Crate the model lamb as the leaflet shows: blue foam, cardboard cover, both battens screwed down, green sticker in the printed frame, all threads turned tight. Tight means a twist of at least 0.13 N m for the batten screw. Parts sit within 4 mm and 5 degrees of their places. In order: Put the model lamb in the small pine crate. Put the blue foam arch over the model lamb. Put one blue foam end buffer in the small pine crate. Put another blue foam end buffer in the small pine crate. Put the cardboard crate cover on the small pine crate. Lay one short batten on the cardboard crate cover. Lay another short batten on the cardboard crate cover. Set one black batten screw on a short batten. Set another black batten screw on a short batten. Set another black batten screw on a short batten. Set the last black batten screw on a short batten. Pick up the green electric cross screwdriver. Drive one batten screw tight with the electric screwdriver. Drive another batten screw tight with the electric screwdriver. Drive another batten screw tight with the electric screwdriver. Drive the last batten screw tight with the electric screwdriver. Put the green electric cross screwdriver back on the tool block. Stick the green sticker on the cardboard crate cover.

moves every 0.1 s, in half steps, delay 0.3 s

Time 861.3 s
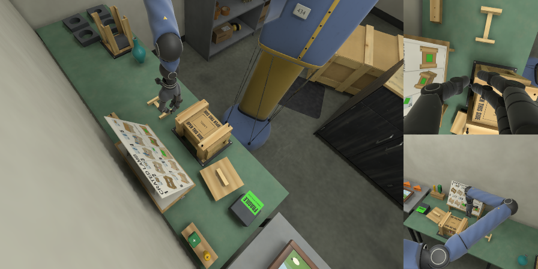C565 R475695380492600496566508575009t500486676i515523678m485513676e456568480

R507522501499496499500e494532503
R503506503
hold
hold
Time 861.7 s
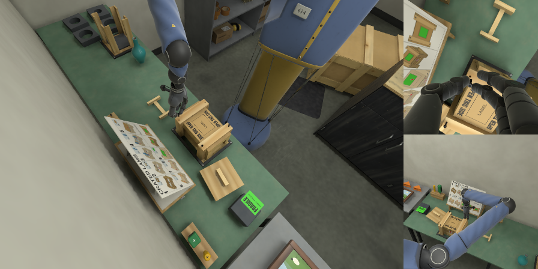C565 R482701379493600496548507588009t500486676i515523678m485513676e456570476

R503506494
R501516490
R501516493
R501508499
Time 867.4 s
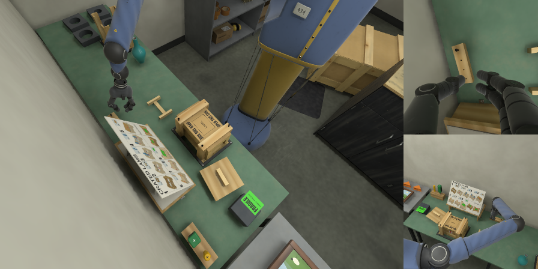C565 R398725399478597487589525538022t500477677i515522678m485522678e452590504

R434528516508516483500e517542368
R438544515506516491500e522568384
R453554513503512497500e525584409
R479554510e519582438
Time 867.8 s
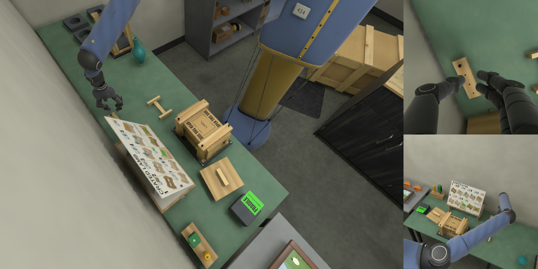C565 R383731404497600498596503527022t500477677i515522678m485522678e453595482

R494532506e515558467
hold
R506500503
hold
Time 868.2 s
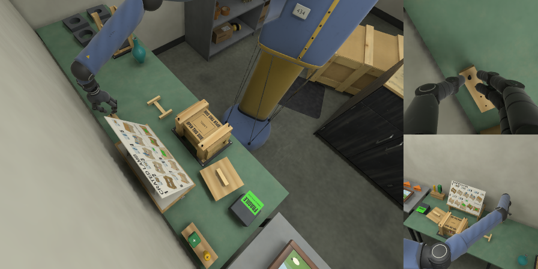C565 R374742405501600500598499520022t500477677i515522678m485522678e457607466

hold
hold
R501510501501502501500
R500524503
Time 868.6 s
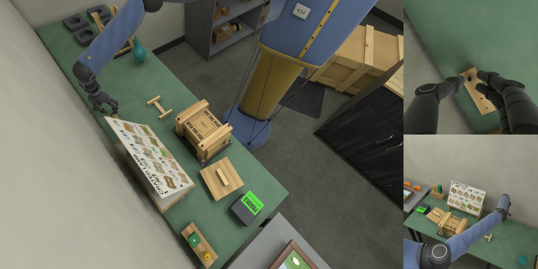C565 R374743405500600500598500520022t500477677i515522678m485522678e457609466

R501528501
R504522501
hold
R504498504
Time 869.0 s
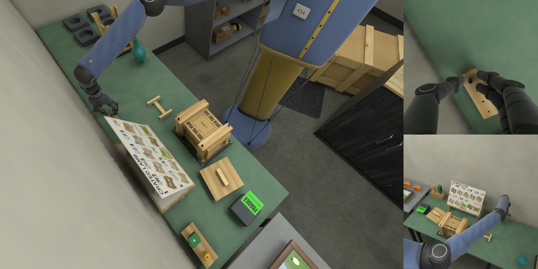C565 R373747405500600500598500520022t500477677i515522678m485522678e458612463

hold
hold
Rt500509500i500501500m500492501
hold
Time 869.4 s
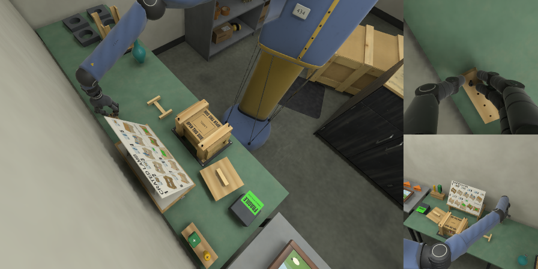C565 R373750405500600500598500520022t500477677i515522678m485522678e459615462

Rm500492500
hold
hold
hold
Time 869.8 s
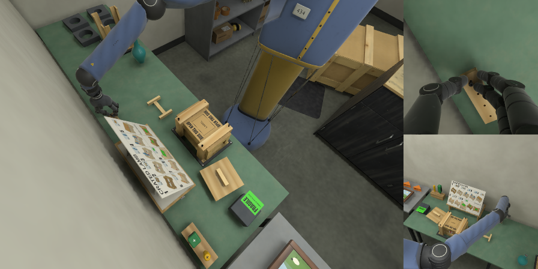C565 R373750405500600500598500520014t500483677i515522678m485517679e459615462

Rt500501499m500498499
Rt500502499m500497499
Rm500496499
Rt500502499m500496499
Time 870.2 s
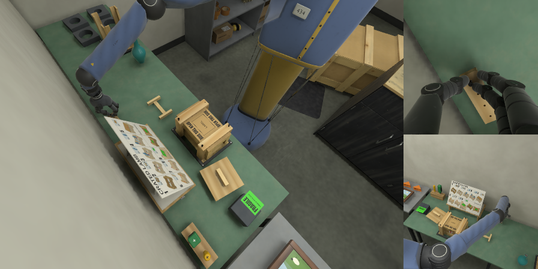C565 R373750405500600500598500520010t500485677i515522678m485514678e459615462

Rt500502500m500496499
hold
Rm500497499
Rm500498499
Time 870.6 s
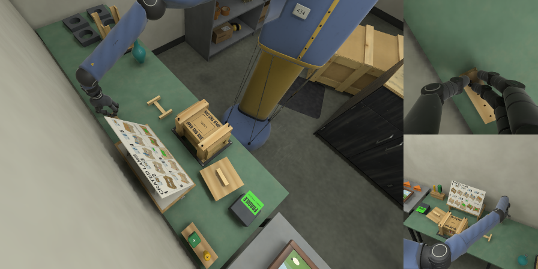C565 R373750405500600500598500520009t500486676i515522678m485512678e459615462

hold
hold
hold
R507478504
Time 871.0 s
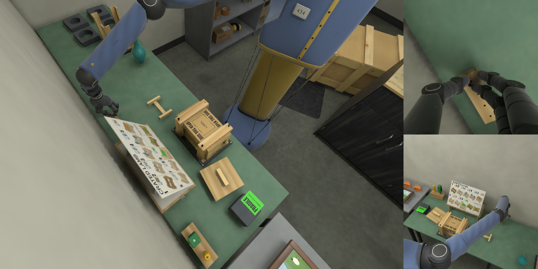C565 R373750405500600500598500520009t500486677i515522678m485512678e459615462

R507460504
R504452504
R506458503
R504472501
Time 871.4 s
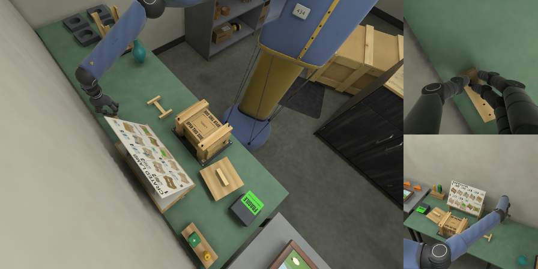C565 R373747405500600500598500520009t500486677i515522678m485512678e458614463

hold
hold
hold
R509474503
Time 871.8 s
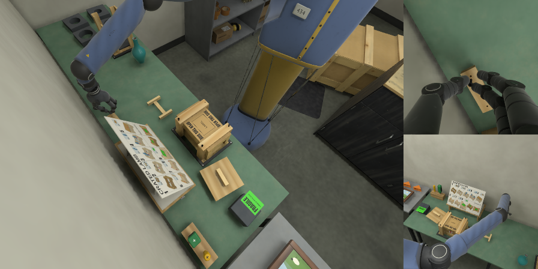C565 R373741405500600500598500520009t500486677i515522678m485512678e457608467

R517452503500498500500
R541438504501494501500
R568438505500490503500
R589448503497486506500
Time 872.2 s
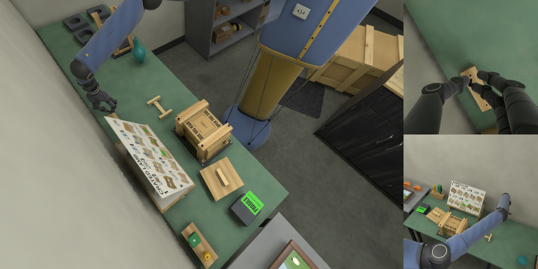C565 R374738405500600500598500520009t500486677i515522678m485512678e456607467

R598462503497484509500
R605470502496482510500
R613470499494480511500
R623468500494480514500
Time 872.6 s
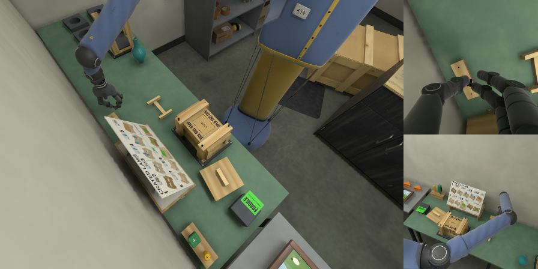C565 R388727406495600499596505528009t500486677i515522678m485512678e453595485

R630464502496480513500
R634464503496478510500e503490551
R636462502497476506500e503490537
R636462502501476501500e503488523
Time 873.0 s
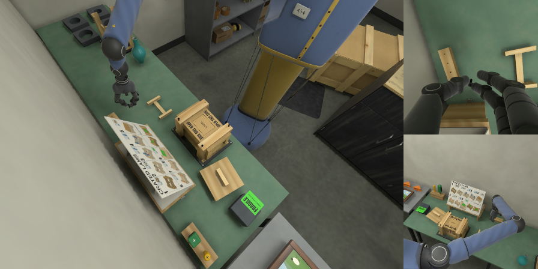C565 R412720406484599494590517541009t500486677i515522678m485512678e452591505

R634464500503478500500
R634464500504478499500
R634462500504478499500
R634462500506478497500e498484476
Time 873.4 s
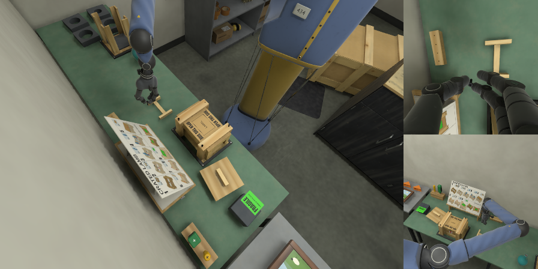C565 R440713407481598490581522555009t500486677i515523678m485512678e453588515

R634462500507478496500e498480459
R634462497510476493500e498478448
R633464499513476490500e498478442
R633462499514478489500e499476432
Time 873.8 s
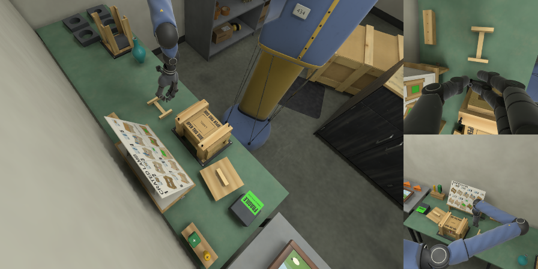C565 R465706407482598489572521566009t500486677i515523678m485512678e453586514

R633462499513478490500e502476424
R630468499511478491500e506470417
R616488499508480494500e508470418
R593512499507484496500e506486428
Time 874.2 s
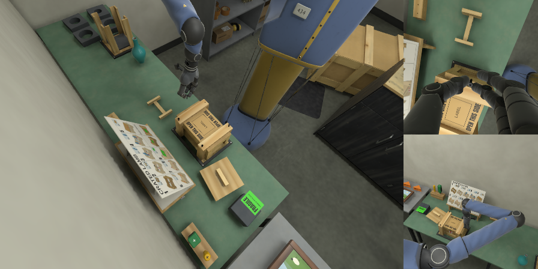C565 R496698407488599494559512580009t500486677i515523678m485512678e452580501

R557528500e502508455
R524536501e500522480
R509524503500498497500
R503506503
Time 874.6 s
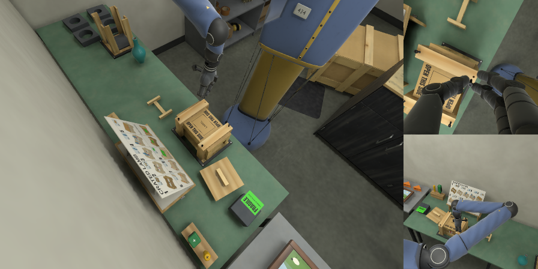C565 R518697407492600498548506588009t500486677i515523678m485512678e454574482

hold
hold
hold
R504498499
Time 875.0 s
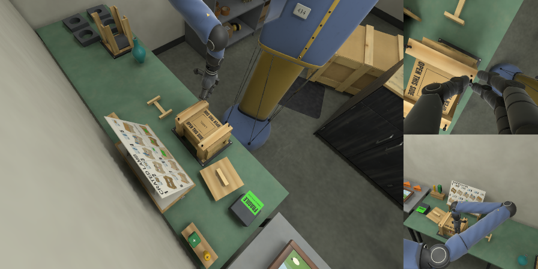C565 R519701408493600498547505588009t500486677i515523678m485512678e454577479

R503500497
R501500496
hold
hold
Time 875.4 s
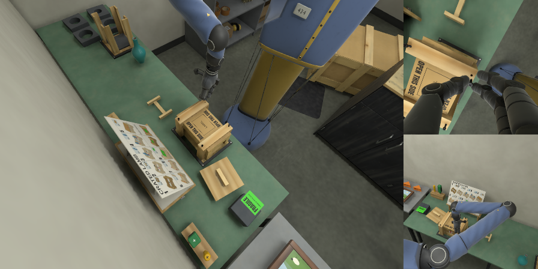C565 R520701407493600498547505588009t500486677i515523678m485512678e454577479

hold
R504510504500500503500
R503522506500500506500
R503520506
R501510501
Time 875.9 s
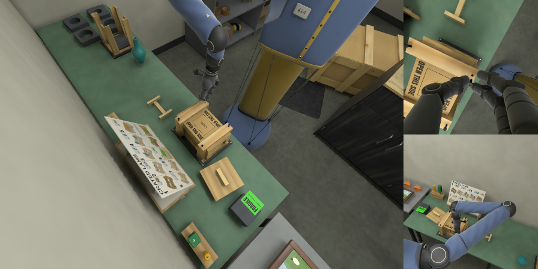C565 R519702407493600498547505588009t500486677i515523678m485512678e455577478

hold
hold
hold
R504498501
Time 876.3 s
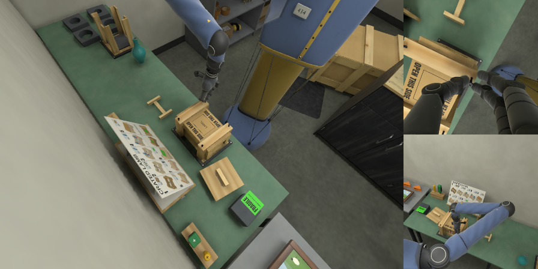C565 R519706408491600498547506588009t500486677i515523678m485512678e455579476

hold
R503498503
hold
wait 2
R503500500
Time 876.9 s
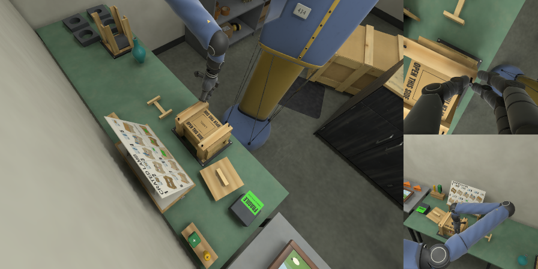C565 R519706408491600498547506588009t500486677i515523678m485512678e455580476

R501502501
R501502501
R503502500
hold
R506500500
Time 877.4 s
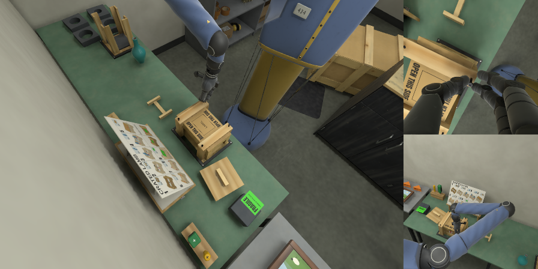C565 R519707408491600498547506588009t500486677i515523678m485512678e455580476

R504502501
R504504501
hold
R503498500
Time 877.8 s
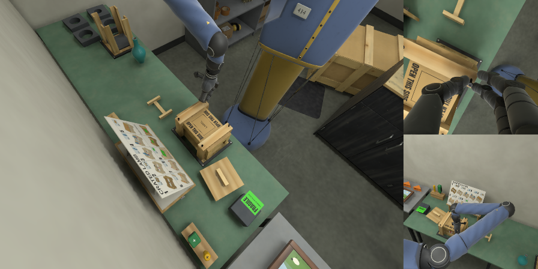C565 R519708408491600498547506588009t500486677i515523678m485512678e455581476

hold
hold
R503502503
R501506501
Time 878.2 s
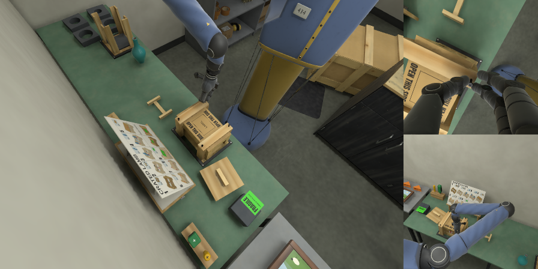C565 R519708408491600498547506588009t500486677i515523678m485512678e455581476

R503508500
R504506501
R504502501
hold
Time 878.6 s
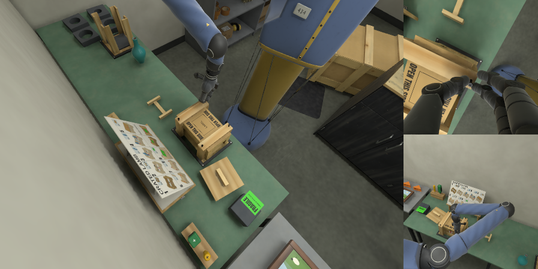C565 R519709408491600498547506588009t500486677i515523678m485512678e454582476

hold
Rt500490499m500508499
Rt500493498m500507499
Rt500493497m500507499
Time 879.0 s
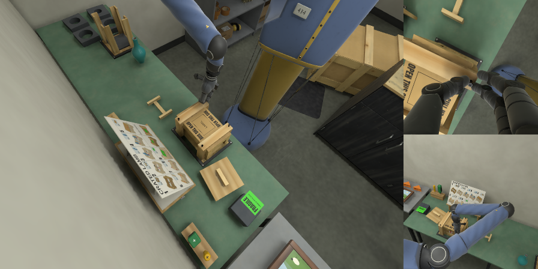C565 R519710408491600498547506588008t500486677i515523678m485512678e454582475

Rt500497500m500504501
Rt500500501m500501501
Rt500501502m500499501
Rt500502501
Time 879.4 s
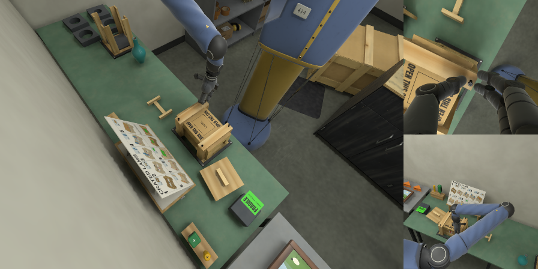C565 R519710408491600498547506588019t500479675i515523678m485518677e454582475

hold
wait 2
R503476500t500490500i500506500m500510500e499486513
R503452497499502501500t500482500i500514500m500518500e499472518
R504426487497506503500t500479500i500518500m500521500e503460511
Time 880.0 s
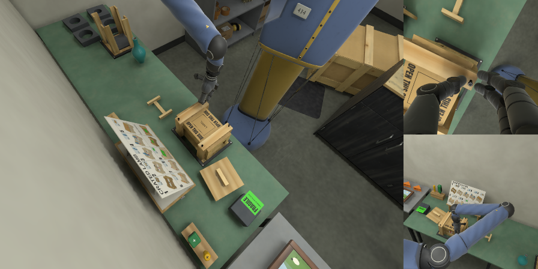C565 R519710408491600498547506588018t500480676i515523678m485519678e454582475

R504416470494510503500m500515500e508454500
R502430432485522510500
R503456397470534519500e518466431
R503480377456540522500e532462402
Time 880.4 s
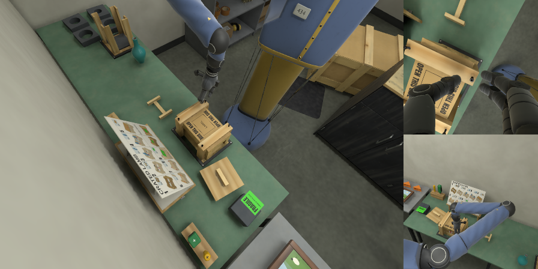C565 R519702407490599497549508587047t500464677i515534678m485534678e455577477

R503492371445542522500e537476394
R503498374442542519500e532502399
R503500374444540512500e534524399
R502498373452538503500e532526413
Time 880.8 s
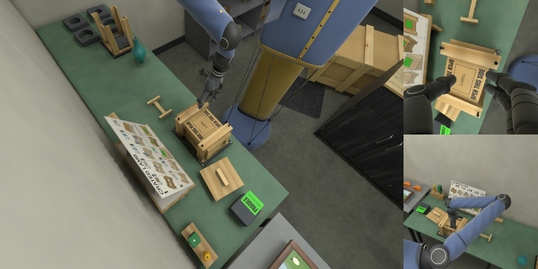C565 R519692391480597484562525575062t500457677i515541678m485541678e460567462

R500500371462538496500e532528422
R499498370470536490500e532528430
R500498366474536486500e532524436
R500498366479536485500e535526436
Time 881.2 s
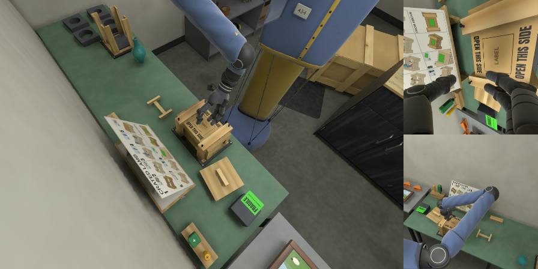C565 R518692359461581457577555532062t500457677i515542678m485541678e469568439

R502498367479534485500e538528436
R500498368479534487500e542530435
R497496368479534487500e546532433
R499498370480534486500e549538433
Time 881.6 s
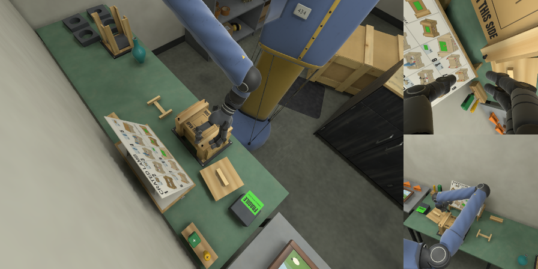C565 R518692330456577455587550500062t500457677i515542678m485541678e477572423

R499496367479534487500e555536433
R500498368479534487500e562540429
R500496366480534489500e569544430
R500498368476532490500e573544429
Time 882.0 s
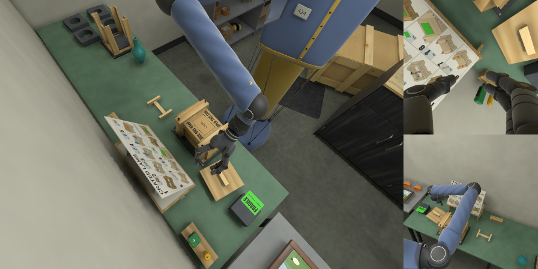C565 R517692302452576456588538471062t500457677i515542678m485541678e488578408

R500500371470530493500
R499512378466528495500
R500524385466526495500
R499546404470522496500
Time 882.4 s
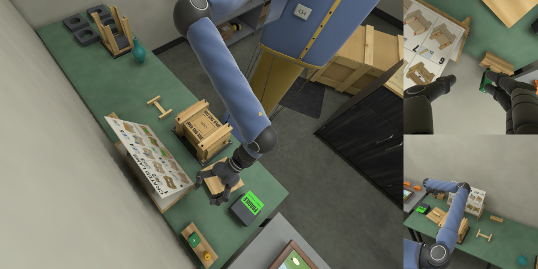C565 R517692274448575458580525445062t500457677i515542678m485541678e503585392

R501566425475516497500
R501578453482510499500
R501578476487504502500
R500566492
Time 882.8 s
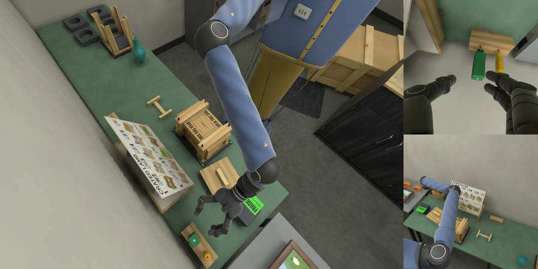C565 R516697249443568454568507427062t500457677i515542678m485541678e519598381

R501550499496500501500
R500526503
hold
hold
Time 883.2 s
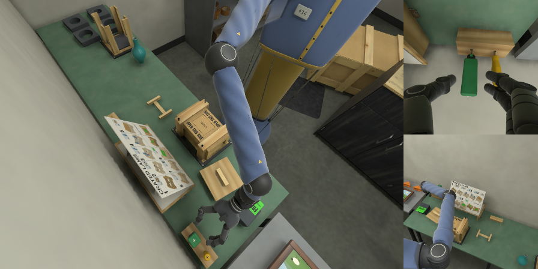C565 R516713242441565452563501423062t500457677i515542678m485541678e527611377

hold
hold
R491508492
R477516483500502497500
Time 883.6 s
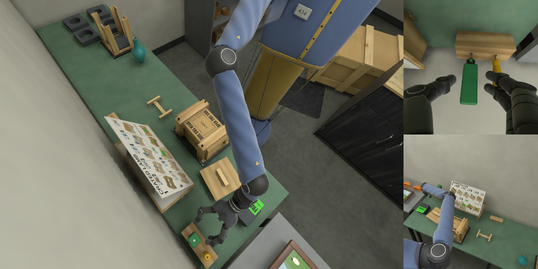C565 R516717242441564451563500423062t500457677i515542678m485541678e527614377

R470520479
R472520478
R476516479
R480512483
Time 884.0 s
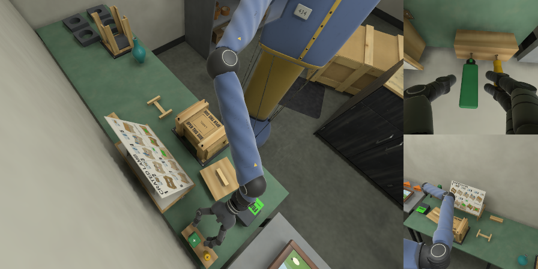C565 R514718240441564452563500423062t500457677i515542678m485541678e529616377

R490506493
R500500500
hold
hold
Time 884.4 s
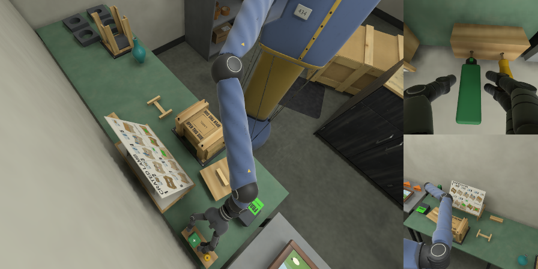C565 R507723235441565452562499422062t500457677i515542678m485541678e533620375

Rt500504500i500496500m500496500
Rt500505500i500495500m500495500
Rt500505500i500495500m500495500
Rt500505500i500495500m500495500
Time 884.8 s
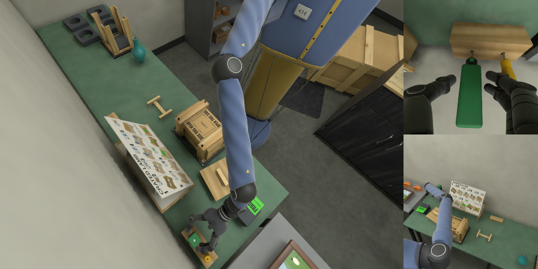C565 R507723235441565452563499422062t500457677i515541678m485541678e533620376

Rt500505500i500495500m500495500
Rt500505500i500495500m500495500
Rt500505500i500495500m500495500
Rt500505500i500495500m500495500
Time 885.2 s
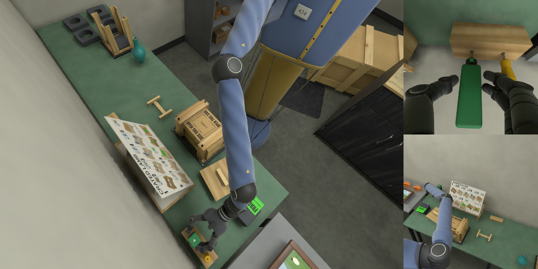C565 R507724235441565452563499422050t500463677i515536678m485535678e533620376

Rt500505500i500495500m500495500
Rt500501500i500499500m500500499
Rt500508497i500494498m500494498
Rt500517494i500488496m500488496
R503494503t500523491i500482494m500482495
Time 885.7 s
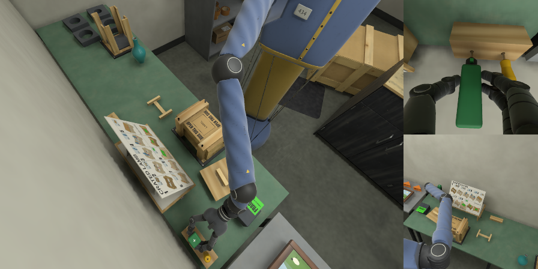C565 R507723235441565452563499422039t500468677i515530678m485530678e533620376

R503478503t500522492
R501460501e507482493
R501446501t500521493
R506440503
R503438503
R504442501
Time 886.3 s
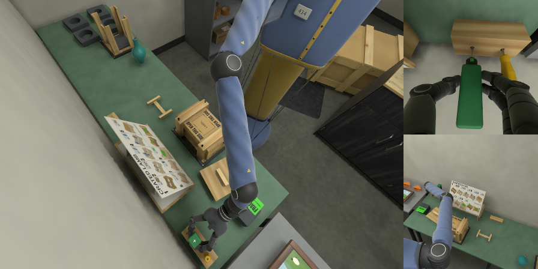C565 R506719235441565452563499422036t500471676i515529678m485529677e532617376

R503448500
R503458500
R501476501
R503488503
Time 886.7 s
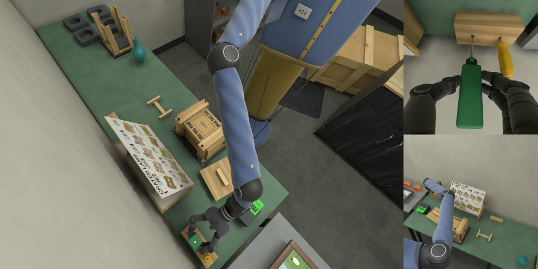C565 R507707235441565452563499422036t500471676i515529678m485529678e528610376

hold
hold
hold
hold
hold
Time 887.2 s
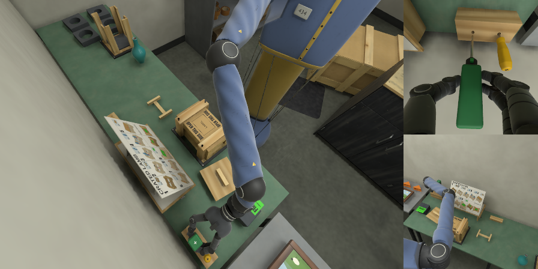C565 R507704235441565452563499422036t500471676i515529678m485529678e527607377

R503492503
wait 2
R504496501
hold
R504482501
R503460503
